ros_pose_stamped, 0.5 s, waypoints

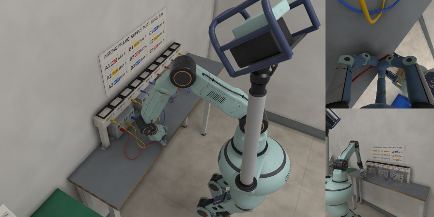R 387 63 14, -11 -51 -85, -94 -22 25, 0, tips 0 -11 131, 2 2 124, -6 9 132. Base. Camera -101 924 1178, 36 -63 -69, -87 -49 0
pose: {position: {x: 0.3867, y: 0.0629, z: 0.0144}, orientation: {x: 0.772, y: -0.575, z: 0.112, w: 0.247}}
gripper: {position: 0.0003}
thumb: {thumb_x: 0.0000, thumb_y: -0.0107, thumb_z: 0.1313}
index: {index_x: 0.0024, index_y: 0.0019, index_z: 0.1239}
middle: {middle_x: -0.0060, middle_y: 0.0088, middle_z: 0.1323}
base: {forward: 0.0000, left: 0.0000, turn_left: 0.000}

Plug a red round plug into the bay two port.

pose: {position: {x: 0.3867, y: 0.0628, z: 0.0240}, orientation: {x: 0.771, y: -0.575, z: 0.112, w: 0.248}}
gripper: {position: 0.0000}
thumb: {thumb_x: 0.0000, thumb_y: 0.0002, thumb_z: 0.1249}
index: {index_x: -0.0002, index_y: -0.0005, index_z: 0.1242}
middle: {middle_x: 0.0053, middle_y: -0.0030, middle_z: 0.1209}
